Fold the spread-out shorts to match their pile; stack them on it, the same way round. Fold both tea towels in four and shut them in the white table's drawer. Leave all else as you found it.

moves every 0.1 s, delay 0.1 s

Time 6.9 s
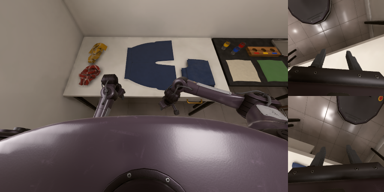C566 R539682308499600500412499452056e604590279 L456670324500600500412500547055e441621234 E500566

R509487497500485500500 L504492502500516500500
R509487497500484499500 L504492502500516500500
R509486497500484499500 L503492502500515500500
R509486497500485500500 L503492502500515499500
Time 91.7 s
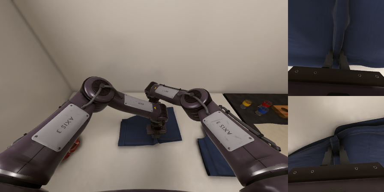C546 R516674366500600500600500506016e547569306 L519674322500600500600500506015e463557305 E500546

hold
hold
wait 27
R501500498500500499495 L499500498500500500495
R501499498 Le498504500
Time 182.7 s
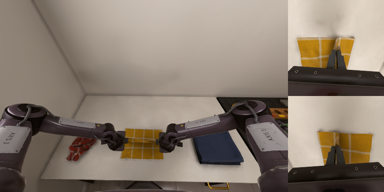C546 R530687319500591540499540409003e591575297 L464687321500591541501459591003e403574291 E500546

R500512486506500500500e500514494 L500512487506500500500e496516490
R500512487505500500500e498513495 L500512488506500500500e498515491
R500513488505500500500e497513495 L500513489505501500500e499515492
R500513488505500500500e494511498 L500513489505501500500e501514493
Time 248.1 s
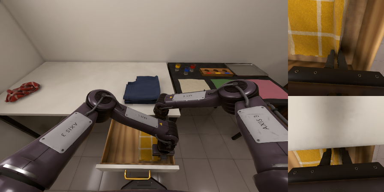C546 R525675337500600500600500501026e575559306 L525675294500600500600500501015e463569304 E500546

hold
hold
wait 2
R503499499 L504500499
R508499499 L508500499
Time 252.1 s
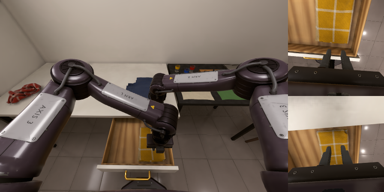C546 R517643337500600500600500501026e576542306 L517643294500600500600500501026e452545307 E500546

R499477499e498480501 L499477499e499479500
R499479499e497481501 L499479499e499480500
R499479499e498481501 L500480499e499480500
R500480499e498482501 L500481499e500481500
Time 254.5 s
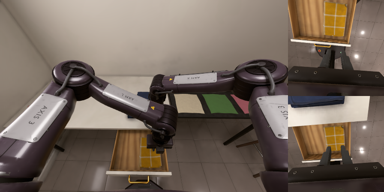C546 R517644337500600500600500501026e576542306 L517644293500600500600500501026e452544307 E500546

hold
R500499498500500499540 L497499499500499500514
R502499498500503499540 L490500500500496500500
R505500497500507500540 L480501501500493500500
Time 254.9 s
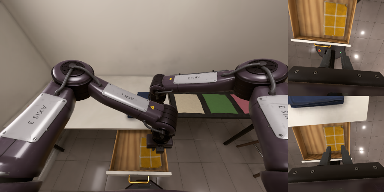C546 R517644337500600500600500500026e576542306 L517644293500600500600500502026e452544307 E500546

R508500496500511500540 L468503502501489501500
R511500494500514500540 L460504502501486502500
R512501493500516500529 L457505502500484502500
R512501492500516500500 L456505502500484501500
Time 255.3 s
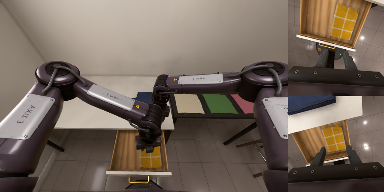C546 R522644336500600500598500482063e580543304 L502646295498600501598502520040e441545307 E500546

R512501492500516500500 L456506503501484501500e462499493
R512500492500515500500 L456506503501485502500
R513500491500515499500 L456506503501485502500
R513500491500516499500 L456507503500484502500
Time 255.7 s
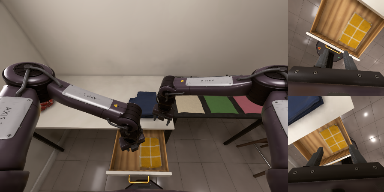C546 R527644333500600500591500459070e587545302 L483648296496600501590504543040e424545304 E500546

R512501490500516500500e511501495 L456507503500484502500
R511501490500515500500 L456507503501485502500
R512501490500515500500 L456508503501485502500
R513501489500516500500 L456508503501484502500
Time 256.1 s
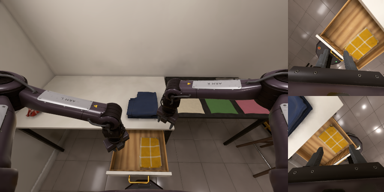C546 R532645330500600500581500441070e592546300 L466651298493600500579505561040e407546297 E500546

R512501489500515500500 L456508504501485502500
R512501489500514500500 L456508505502486503500e472500476
R512501488500513500500 L455509505503487504500e476502477
R512501487500513500500 L456509505503487504500e474511472
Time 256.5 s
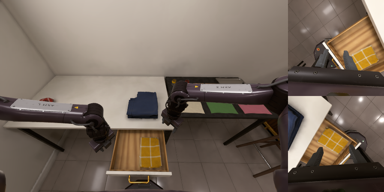C546 R538646325500600500563500422070e599548296 L444656300490599500561506579040e392548286 E500546

R512501487500514500500 L456510504502486503500
R511501486500514500500 L455511504502486503500
R511500485500513500500 L455510505503487503500
R512501484500513500500e506502494 L455511504503487503500e485510474
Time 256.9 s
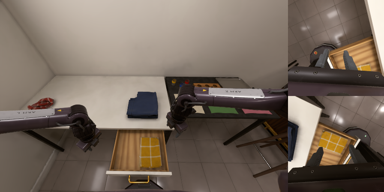C546 R543646319500600500545500411070e605549292 L425660302485599501543506590040e382551273 E500546

R512501483500514500500 L455512505503487503500e487511475
R512501483500514500500 L455512505502487503500e491509480
R512501482500513500500 L455511505502487504500e493506485
R512501482500513500500 L455512505503486504500
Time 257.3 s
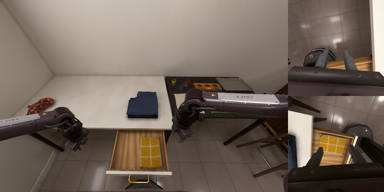C546 R548647313500600500526500403070e611550287 L404666305480598501524504597040e376555261 E500546

R512501482500513500500 L456513506503486503500
R511501482500513500500 L457513505502487503500
R509501484500511500500 L464510504502490503500
R506501488500508500500 L475507503502493502500
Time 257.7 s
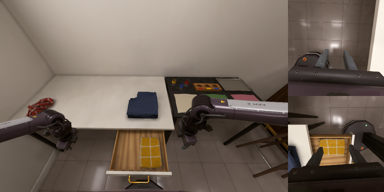C546 R553648305500600500506500400070e616551281 L385672307476597499503502600040e374557257 E500546

R504500494 L488503501
hold
hold
hold
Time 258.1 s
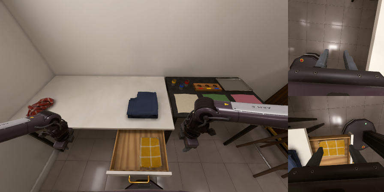C546 R554648303500600500501500400070e618552279 L380674308475597499499500600040e374558256 E500546

hold
hold
R501500498 L501499499500499500500
L502498498
hold
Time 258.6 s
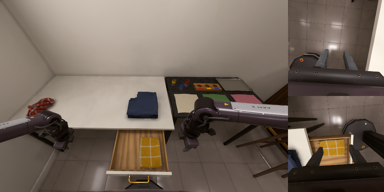C546 R554648303500600500501500400070e618552279 L380674308475597499498500600040e374558256 E500546

hold
hold
B501502500
B502508500
B503516500
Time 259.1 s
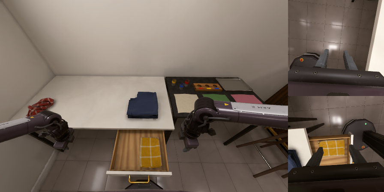C546 R554648303500600500501500400070e618552279 L380673308474597499498500600040e374558256 E500546

R499499500 B505524500
B507532501
B508539501
B509545501
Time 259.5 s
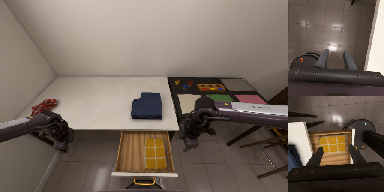C546 R554648303500600500501500400070e619552278 L379673308474597499498500600040e375558256 E500546

B511549501
B512553501
B512557500
B512559500
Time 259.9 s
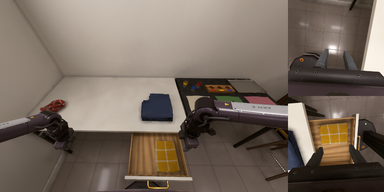C546 R554648303500600500501500400070e618552279 L380673308475597499498500600040e374558257 E500546

B513560501
L500500499 B513559501
B512557501
B511555501
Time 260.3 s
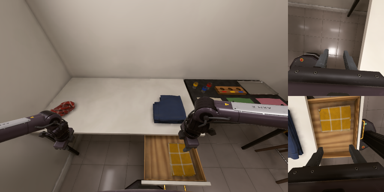C546 R555648303500600500501500400070e622552278 L381674308475597499498500600040e378558256 E500546

B511552501
B510547500
B509541500
B508534501
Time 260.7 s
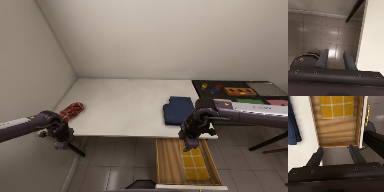C546 R555648303500600500501500400070e622552278 L381674308475597499498500600040e377558256 E500546

B506527501
B504519500
B502511500
R502500498500500500500 B502505500
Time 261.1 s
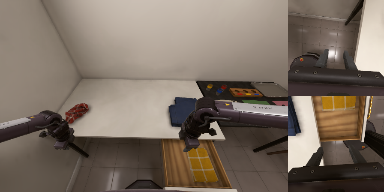C546 R556648303500600500501500400070e620552278 L381674308475597499498500600040e376558256 E500546

B506505500
B514510500
B523518500
B531525500
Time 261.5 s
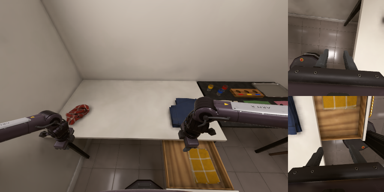C546 R554648304500600500501500400070e617552280 L379673309474597500498500600040e373558258 E500546

B538530501
B542534501
B545536501
B547537501
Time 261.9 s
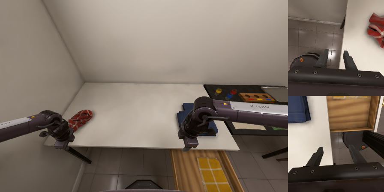C546 R554648304501600500501500400070e620552277 L380674308475597499498501600040e377558254 E500546

B547536501
B545535500
B541533500
B536529501
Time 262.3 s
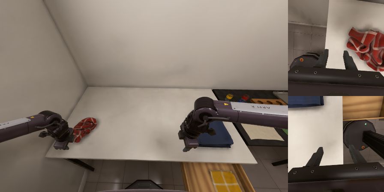C546 R555648303501600500501500400070e618552279 L380674308475597499498500600040e374558256 E500546

B530523501
B523517500
B514511500
hold
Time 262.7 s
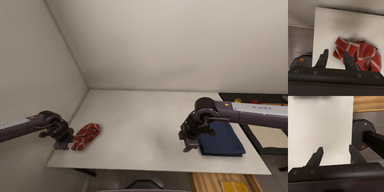C546 R555648302501600500501500400070e620551277 L381674307475597499498501600040e375557255 E500546

hold
hold
hold
hold
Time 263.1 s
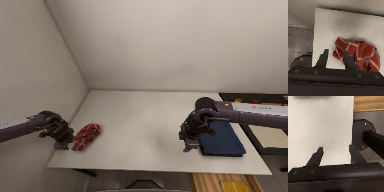C546 R555648303500600500501500400070e618552279 L380673308475597500498500600040e373558257 E500546

hold
hold
hold
hold
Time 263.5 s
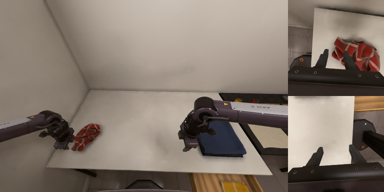C546 R555648303501600500501500400070e618552278 L380674308475597499498501600040e375558256 E500546

L498501499500503500497
L494505501500508499500
L490510503500512499500
L487513503500515499500
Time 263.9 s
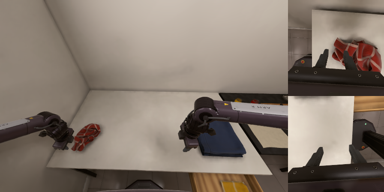C546 R554648303500600500501500400070e618552279 L379675308475597500504501600040e374558256 E500546

L488515502500516498497
L490515502500516498500
L494516501500516498497
L498517502501514498500
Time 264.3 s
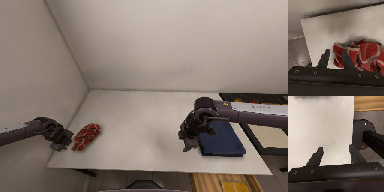C546 R555648303501600500501500400070e618552279 L373683310479598506530501595031e374559256 E500546

L500518502501508499500
L500519501
L501520500
L501520500
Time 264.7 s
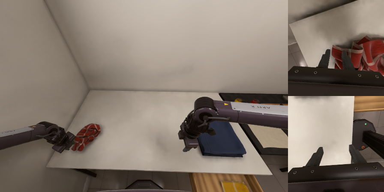C546 R555648303501600500501500400070e618552279 L373691311481598508540500592031e376562259 E500546

L501517500e506514507
L501512499
L501506498
hold
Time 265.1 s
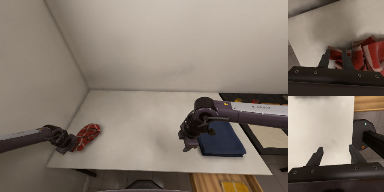C546 R554648303501600500501500400070e618552279 L373698311481598509540500592031e378568262 E500546

hold
hold
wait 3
L500501499
L500503499
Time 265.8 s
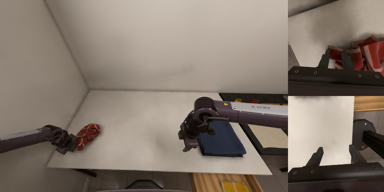C546 R554648303501600500501500400070e618552279 L373699311481598509540500592031e378568263 E500546

L501504499
L501504499
hold
L500502498
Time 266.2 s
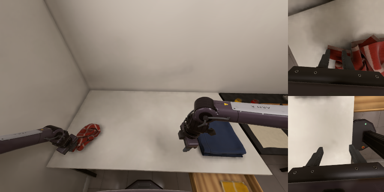C546 R554648303500600500501500400070e618552279 L373700311481598509540499592031e378569263 E500546

hold
hold
L500502499499500500497
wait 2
L500502498499500501496
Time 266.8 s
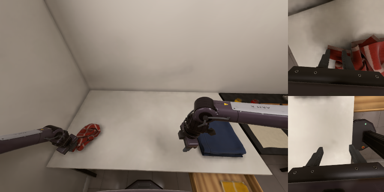C546 R554648303500600500501500400070e618552279 L373700312481598509539499592031e378569264 E500546

L500502498499500501508
L500502498499500500497
hold
hold
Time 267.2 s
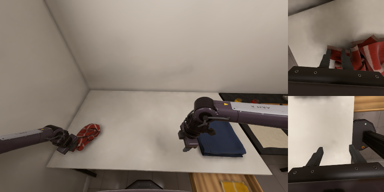C546 R554648303500600500501500400070e618552279 L373700312481598509539500592027e378569264 E500546

hold
L500502498500501501497
hold
L500502497499500500497
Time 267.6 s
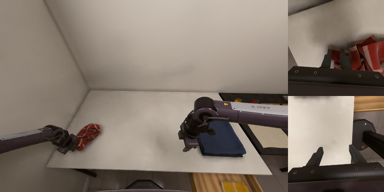C546 R554648303500600500501500400070e618552279 L373700312481598509539499592022e378569264 E500546

hold
L499502497499500500497
hold
L499502497499500501497
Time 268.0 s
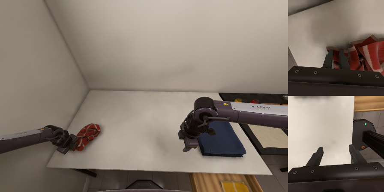C546 R554648303500600500501500400070e618552279 L373700312481598509540499592016e378569264 E500546

hold
L500502497499500500497
hold
L500502497500500500497
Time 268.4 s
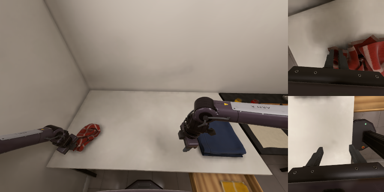C546 R554648303500600500501500400070e618552279 L373700312481598509540500592011e378569264 E500546

hold
L500502498499500500497
hold
L500502498
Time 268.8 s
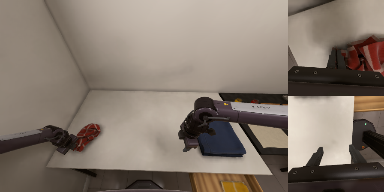C546 R554648303500600500501500400070e618552279 L373700312481598509540499592002e378569264 E500546

hold
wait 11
L500500498500500500497
L500497498
hold
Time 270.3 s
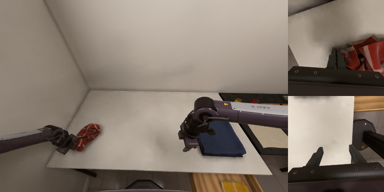C546 R554648303500600500501500400070e618552279 L373699311481598508539500592002e378569263 E500546

L500499499500500500505
L501499499
R501500499
hold
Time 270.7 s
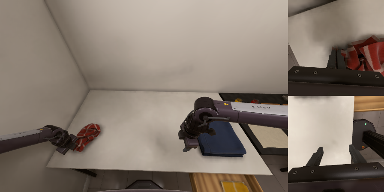C546 R555648303501600500501500400070e618552279 L373699311481598508540500592002e378569263 E500546

hold
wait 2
R501497499 L501497499
R501490499e499491501 L501490499e501492502
R501483499e499483501 L501482499e501484502
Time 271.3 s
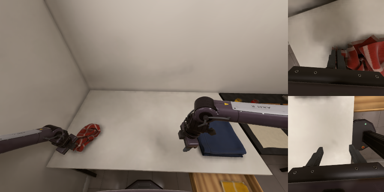C546 R555648303501600500501500400070e618552279 L373699311481598508540500592002e378569263 E500546

R501479499e499480501 L500478499e501480502
R501481498e499481502 L500480499e502482502
R501486499e498485502 L501485499e503486504
hold
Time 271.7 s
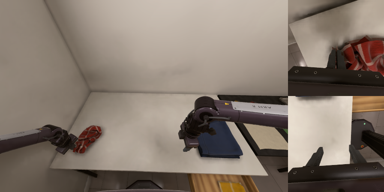C546 R555648303501600500501500400070e618552279 L373699311481598508539500592002e378569263 E500546

hold
hold
hold
hold
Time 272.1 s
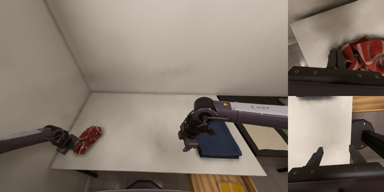C546 R555649303501600500501500400070e618552279 L373700311481598508540500592002e379569263 E500546

L502490500500499500500
L503481501500497500500
L505471502499496500500
L506464503499495500500
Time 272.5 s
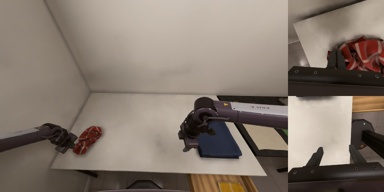C546 R555649303501600500501500400070e618552279 L374694312481598508537500593002e377567261 E500546

L508461503499493499500
L509461503499493499500
L509462503498494499500
L510463503498494500500
